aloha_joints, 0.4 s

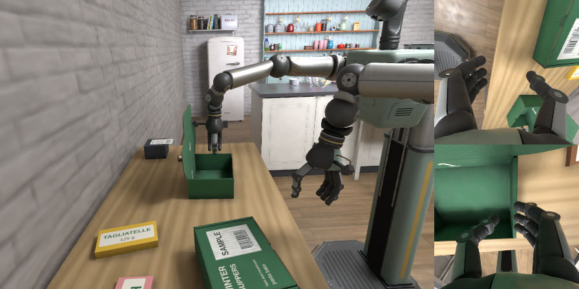R joints 98 -5 -129 34 -72 36 -135, 707 -93 113, 3 -1 -100, -4 -100 1, 26, tips 0 -23 145, 23 21 146, 0 21 147, -23 21 146. L joints 124 79 -121 124 -78 -3 -36, 460 398 156, 24 -1 -97, 96 17 24, 72, tips 0 46 145, 23 -44 147, 0 -44 147, -23 -44 147. Torso joints 690. Base. Camera 734 1044 541, -3 -94 -34, -100 4 -3
[2.169, 1.372, -2.119, 2.162, -1.358, -0.053, -0.636, 0.57, 0.000, 0.046, 0.145, 0.023, -0.044, 0.147, 0.000, -0.044, 0.147, -0.023, -0.044, 0.147, 1.718, -0.087, -2.251, 0.589, -1.253, 0.626, -2.359, 0.21, 0.000, -0.023, 0.145, 0.023, 0.021, 0.146, 0.000, 0.021, 0.147, -0.023, 0.021, 0.146, 0.690, 0.000, 0.000, 0.000]

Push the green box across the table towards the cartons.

[2.169, 1.373, -2.119, 2.161, -1.358, -0.053, -0.637, 0.57, 0.000, 0.046, 0.145, 0.023, -0.044, 0.147, 0.000, -0.044, 0.147, -0.023, -0.044, 0.147, 1.699, -0.101, -2.244, 0.577, -1.248, 0.618, -2.328, 0.21, 0.000, -0.023, 0.145, 0.023, 0.021, 0.146, 0.000, 0.020, 0.146, -0.023, 0.021, 0.146, 0.690, 0.000, 0.000, 0.000]
